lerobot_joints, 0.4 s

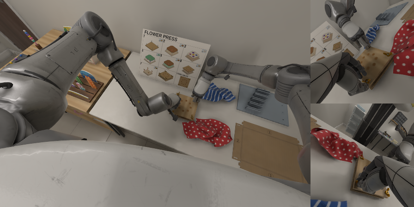R joints 65 36 -97 54 -55 78 44, 558 -169 53, 0 0 -100, -90 44 0, 0, tips 18 47 133, 26 57 136, 8 58 135, -11 47 60. L joints 78 26 -127 116 4 -61 123, 456 -24 67, 0 0 -100, -87 49 0, 20, tips 15 -32 135, 26 -68 136, 7 -68 136, -11 -44 71. Torso joints 856. Base. Camera 120 12 735, 46 9 -88, 19 -98 0
{"right_j1.pos": 64.5, "right_j2.pos": 35.7, "right_j3.pos": -97.2, "right_j4.pos": 54.1, "right_j5.pos": -54.6, "right_j6.pos": 77.5, "right_j7.pos": 43.9, "right_grip.pos": 0, "right_thumb_x.pos": 18.1, "right_thumb_y.pos": 47.2, "right_thumb_z.pos": 133.2, "right_index_x.pos": 26.1, "right_index_y.pos": 56.8, "right_index_z.pos": 136.0, "right_middle_x.pos": 7.6, "right_middle_y.pos": 57.9, "right_middle_z.pos": 135.0, "right_ring_x.pos": -11.5, "right_ring_y.pos": 47.0, "right_ring_z.pos": 60.0, "left_j1.pos": 78.1, "left_j2.pos": 26.0, "left_j3.pos": -127.4, "left_j4.pos": 116.5, "left_j5.pos": 4.4, "left_j6.pos": -61.3, "left_j7.pos": 122.5, "left_grip.pos": 19, "left_thumb_x.pos": 15.5, "left_thumb_y.pos": -32.1, "left_thumb_z.pos": 134.6, "left_index_x.pos": 25.6, "left_index_y.pos": -68.5, "left_index_z.pos": 135.6, "left_middle_x.pos": 6.7, "left_middle_y.pos": -68.4, "left_middle_z.pos": 135.7, "left_ring_x.pos": -10.6, "left_ring_y.pos": -43.7, "left_ring_z.pos": 71.2, "t1.pos": 855.8, "forward.pos": 0.0, "left.pos": 0.0, "turn_left.pos": 0.0}

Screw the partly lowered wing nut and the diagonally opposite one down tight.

{"right_j1.pos": 64.4, "right_j2.pos": 35.5, "right_j3.pos": -97.2, "right_j4.pos": 53.7, "right_j5.pos": -54.5, "right_j6.pos": 77.8, "right_j7.pos": 43.4, "right_grip.pos": 0, "right_thumb_x.pos": 20.1, "right_thumb_y.pos": 75.3, "right_thumb_z.pos": 118.3, "right_index_x.pos": 22.1, "right_index_y.pos": 41.8, "right_index_z.pos": 129.0, "right_middle_x.pos": 5.5, "right_middle_y.pos": 45.8, "right_middle_z.pos": 127.9, "right_ring_x.pos": -11.5, "right_ring_y.pos": 47.0, "right_ring_z.pos": 60.0, "left_j1.pos": 80.0, "left_j2.pos": 28.5, "left_j3.pos": -129.8, "left_j4.pos": 112.8, "left_j5.pos": -4.1, "left_j6.pos": -45.5, "left_j7.pos": 114.6, "left_grip.pos": 19, "left_thumb_x.pos": 15.4, "left_thumb_y.pos": -32.2, "left_thumb_z.pos": 134.6, "left_index_x.pos": 25.6, "left_index_y.pos": -68.5, "left_index_z.pos": 135.6, "left_middle_x.pos": 6.8, "left_middle_y.pos": -69.2, "left_middle_z.pos": 135.7, "left_ring_x.pos": -10.6, "left_ring_y.pos": -43.9, "left_ring_z.pos": 70.9, "t1.pos": 855.4, "forward.pos": 0.0, "left.pos": -0.1, "turn_left.pos": 0.0}
